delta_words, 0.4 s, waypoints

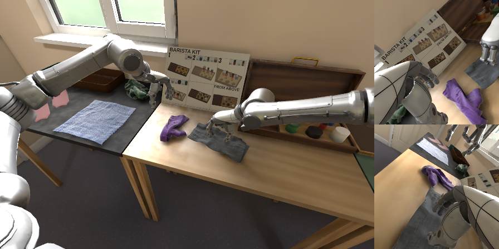R 132 510 496, -1 100 1, -83 -1 56, 47, tips 13 19 134, 26 82 135, 7 82 135, -11 43 71. L -102 382 573, 0 100 0, -57 0 -82, 69, tips 12 -8 134, 25 -94 136, 7 -93 136, -11 -43 72. Base. Head 17 41. Camera 547, 0 66 75, 100 0 0

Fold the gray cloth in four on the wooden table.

R down 3 away 1 close 1t500501500i500500500m500500500r500499500 L right 0 open 1t500500500i500500500m500500500r500500499 B500500500
